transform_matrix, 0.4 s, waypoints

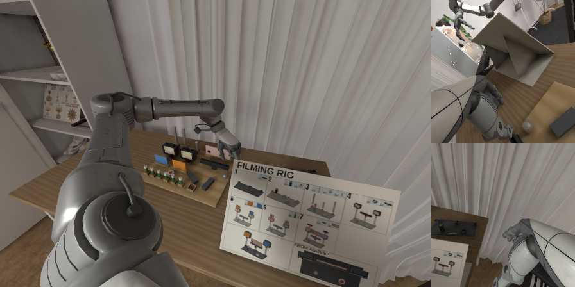R 649 -147 321, -10 28 -95, 98 21 -4, 104, tips 9 -10 133, 25 112 135, 7 113 135, -11 113 131. L 560 444 117, 6 -2 -100, -14 99 -3, 29, tips 13 -19 134, 17 -81 135, 7 -47 80, -11 -43 71. Base. Head 46 33. Camera 122 71 586, 58 61 -55, 72 -69 0
right matrix: -0.194 0.976 -0.099 0.649 0.936 0.215 0.280 -0.147 0.295 -0.038 -0.955 0.321; gripper: 0.104; thumb: 0.009 -0.010 0.133; index: 0.025 0.112 0.135; middle: 0.007 0.113 0.135; ring: -0.011 0.113 0.131
left matrix: -0.989 -0.136 0.059 0.560 -0.138 0.990 -0.023 0.444 -0.056 -0.031 -0.998 0.117; gripper: 0.029; thumb: 0.013 -0.019 0.134; index: 0.017 -0.081 0.135; middle: 0.007 -0.047 0.080; ring: -0.011 -0.043 0.071
base: 0.000 0.000 0.000
head: 0.809 0.572

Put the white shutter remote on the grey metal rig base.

right matrix: -0.194 0.976 -0.099 0.649 0.936 0.214 0.280 -0.147 0.294 -0.038 -0.955 0.321
left matrix: -0.992 -0.095 0.082 0.489 -0.098 0.994 -0.040 0.527 -0.077 -0.048 -0.996 0.123; gripper: 0.017; thumb: 0.014 -0.026 0.133; index: 0.017 -0.075 0.135; middle: 0.007 -0.047 0.079; ring: -0.011 -0.043 0.070
